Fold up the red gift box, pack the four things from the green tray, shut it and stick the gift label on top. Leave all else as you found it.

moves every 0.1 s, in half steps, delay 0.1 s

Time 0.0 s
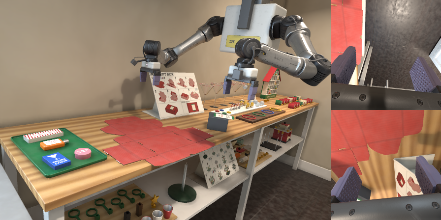C515 R486545559500600500429500571094e508513637 L578535475500600500571500429094e657503492

hold
R500494500 L500496500
R500482500e500482500 L500482500e500482500
R500466500e500464500 L500464500e500464500
R498452499e500454500 L498452499e500454500
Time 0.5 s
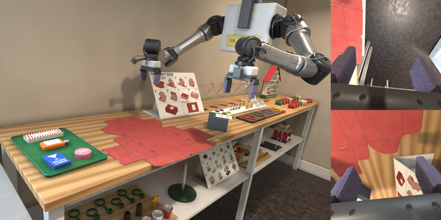C515 R486542559500600500429500571094e508511637 L578533475500600500571500429094e657501492

R500446500e498454499 L500446500e499454497
R500452500e498456499 L500452500e498456499
R500458500e500458500 L500458500e500458500
R500460500e500458500 L500462500e500458500
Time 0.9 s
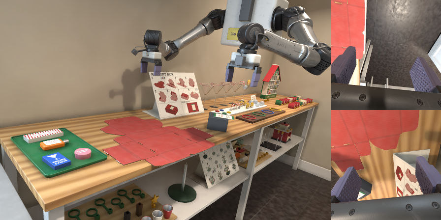C515 R486532559500600500429500571094e508501637 L578522474500600500571500429094e656491492

R500458500e500458500 L500458500e500458500
R500464500e502460501 L500464500e501460503
R500480500e503470502 L499480502e501470503
hold
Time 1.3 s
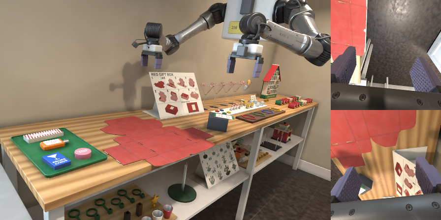C515 R486523559500600500429500571094e508492637 L578514475500600500571500429094e656482492

L500500500
hold
hold
hold
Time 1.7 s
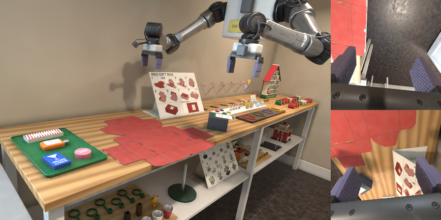C515 R486524559500600500429500571094e508491637 L578514475500600500571500429094e656481492

B502500500
B506500500
B513500500
R498498499 B521500500
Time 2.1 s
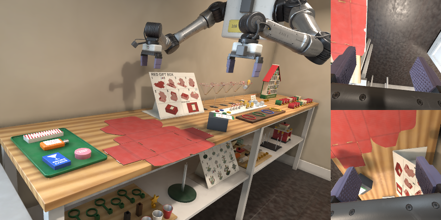C515 R485524558500600500429500571094e507491636 L577514474500600500571500429094e656481492

B529500500
B536500500
B542500499
B548500499
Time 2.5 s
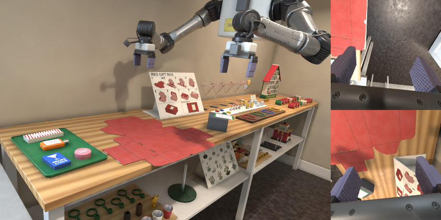C515 R475524549500600500429500571094e499491628 L567514464500600500571500429094e648481483

B553500500
B558500500
B562501499
B565501499
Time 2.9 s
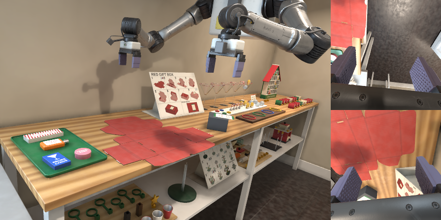C515 R458524532500600500429500571094e483491612 L550514448500600500571500429094e632481468

B568500500
B570500500
B572500499
B573500499
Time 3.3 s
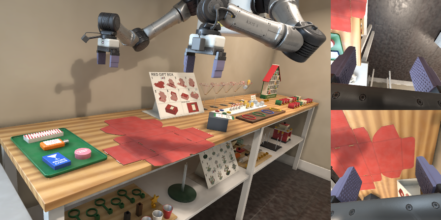C515 R437523511500600500430500571094e463491592 L529514426500600500570500429094e611481447

B573501499
B572501500
B570500500
B568500499
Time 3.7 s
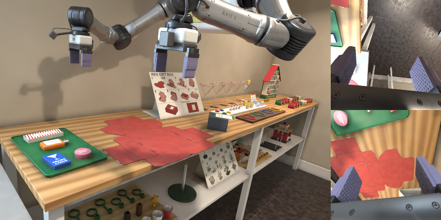C515 R415524489500600500430500571094e441491569 L507514404500600500570500429094e588481424

B565501499
B561501500
L502500501 B556500500
B551500499
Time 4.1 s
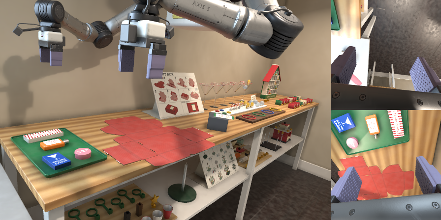C515 R396523470500600500430500571094e421491550 L487514385500600500570500429094e568481404

B546501499
B541501500
B534500500
B527500500
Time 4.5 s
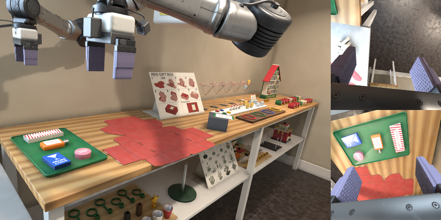C515 R382523457500600500430500571094e406491535 L473514371500600500570500429094e554481390

B520500500
B513500500
hold
hold
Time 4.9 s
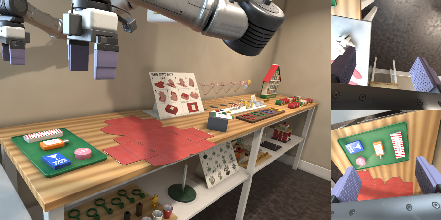C515 R376523451500600500430500571094e400491529 L468514366500600500570500429094e547481383

hold
hold
hold
hold
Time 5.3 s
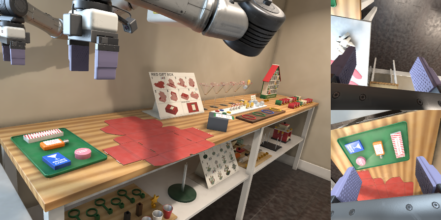C515 R377523452500600500430500571094e400491529 L468514366500600500570500429094e547481383

hold
R503506502
R510514506503498499500
R519526511
R527536518503496499500e519526515
R536546525505494499500e526534519
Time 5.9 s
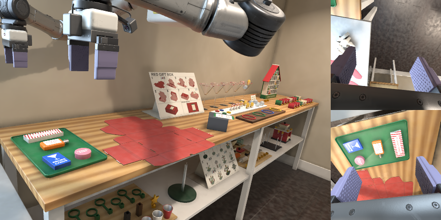C515 R379526453500600501429499571094e401492530 L468514366500600500570500429094e547481383

R546554529505494499500e530538524
R552562534505494499500e535542532
R561568542505494499500e541546537
R570570547508492498500e548546541
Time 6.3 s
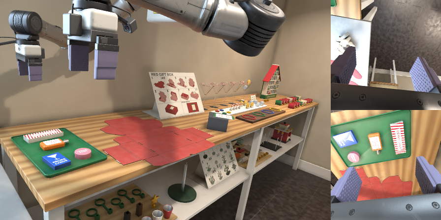C515 R388538459501600505426497567094e407500535 L468514366500600500570500429094e547481383

R578570554508492498500e552546546
R584570559507492495500e558546552
R591568566507490495500e564546557
R596564569507490495500e570542563
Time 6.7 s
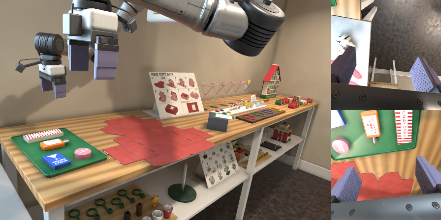C515 R404553470503599510422495563094e418510545 L468514366500600500570500429094e547481383

R601558574507492495500e575536566
R604550580506492494500e579530571
R606542581506492494500e580524573
R605534583506494494500e580516573
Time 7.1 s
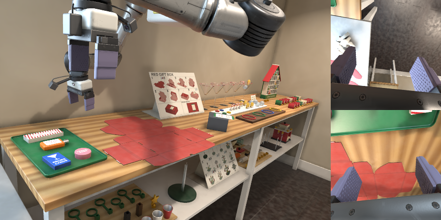C515 R426565486505599515418496557094e435518560 L468514366500600500570500429094e547481383

R603524582506496494500e582508574
R600514583506496494500e582500574
R597508581506496494500e580494573
R592500578503496495500e577486571
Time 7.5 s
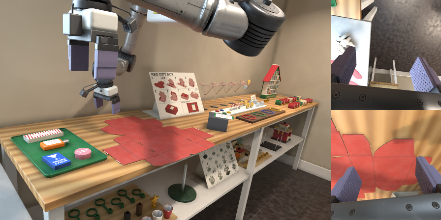C515 R449571503509598519416497554094e452520576 L468514366500600500570500429094e547481383

R586492575503498495500e574480568
R579486571505498496500e568476562
R572484564505500496500e563474555
R561480558505500496500e556472551
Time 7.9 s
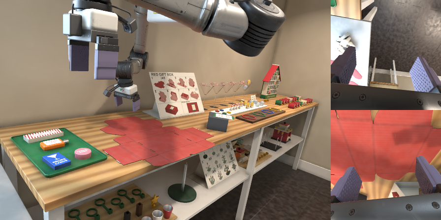C515 R468569520512597522414499552094e468516590 L468514366500600500570500429094e547481383

R554478551505500496500e550470545
R548478546e546470540
R542480540502500497500e539472536
R533482535e530476529
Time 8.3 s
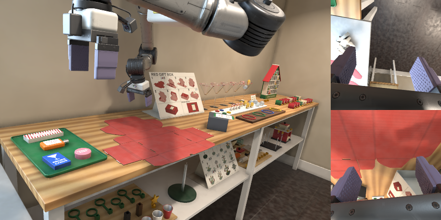C515 R480565531514596525415499552094e480510600 L468514366500600500570500429094e547481383

R525484526503500499500e525480521
R518490517503502499500e518486513
R510494510e511492509
R503496506
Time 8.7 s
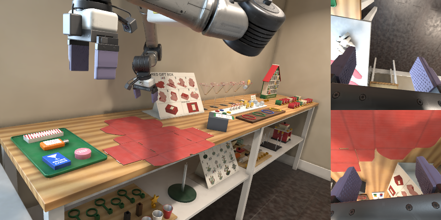C515 R486561537516595526415500552094e485506605 L468514366500600500570500429094e547481383

hold
hold
hold
L530514533501498498460
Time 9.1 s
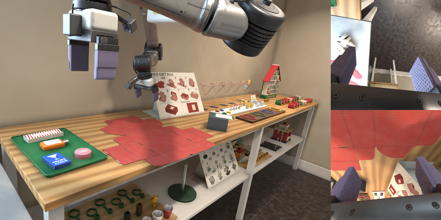C515 R486561537516595526415500553094e486505606 L468514366500600500570500429094e547481383

L557526565504496498460
L572534580506496497460
L570532579506496497500
L570532579505496496500
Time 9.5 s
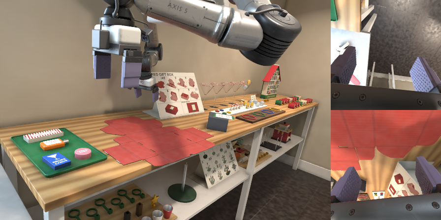C515 R486561537516595526415500553094e486505606 L480519379502600503572501430094e557485385

L572532580505494496500
L570532579506494494500
L570532579506496494460
L570532579506496497460
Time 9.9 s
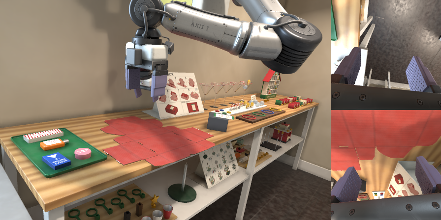C515 R486561537516595526415500553094e486505606 L495526396505600506574500433074e572488390

L570532579506496497460
L569532576505496496460
R500500500 L568532578505496496460
L570532579506494497460
